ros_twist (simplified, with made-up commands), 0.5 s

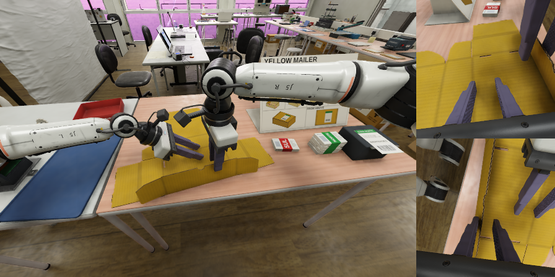R 432 -23 866, 0 -1 -100, 95 31 0, 30. L 516 39 819, 23 -71 -67, -95 -30 -1, 40. Base. Head 0 44. Camera 149 0 1240, 72 0 -69, 0 -100 0

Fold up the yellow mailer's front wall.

right_twist: {linear: {x: -0.050, y: -0.015, z: -0.029}, angular: {x: 0.00, y: -0.01, z: 0.00}}
right_gripper: {position: 0.000}
left_twist: {linear: {x: -0.002, y: 0.005, z: 0.083}, angular: {x: 0.00, y: 0.00, z: 0.00}}
left_gripper: {position: 0.040}
cmd_vel: {linear: {x: 0.000, y: 0.000}, angular: {z: 0.000}}
head: {pan: 0.00, tilt: 0.00}
